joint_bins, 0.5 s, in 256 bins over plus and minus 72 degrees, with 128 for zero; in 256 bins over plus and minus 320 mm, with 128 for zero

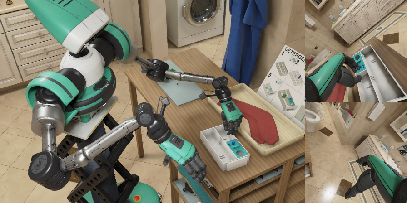R joints 75 59 -49 103 -116 88 -145, 535 -278 389, 0 0 -100, 100 0 0, 96, tips 15 -12 123, 21 106 124, 4 106 125, -13 107 122, -28 104 102. L joints 31 31 -20 80 57 -67 -33, 565 228 98, 1 -3 -100, -75 66 -3, 15, tips 15 -31 124, 23 -61 126, 6 -62 125, -10 -40 66, -21 -39 60. Torso joints 343. Base. Camera 774 -922 1196, -35 70 -62, 91 40 -7

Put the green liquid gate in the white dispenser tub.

128 128 128 128 128 128 128 255 128 128 128 128 128 128 128 128 128 128 128 128 128 128 128 93 151 151 154 146 129 122 47 128 129 128 128 128 128 128 128 128 128 128 128 128 128 128 128 128 128 128
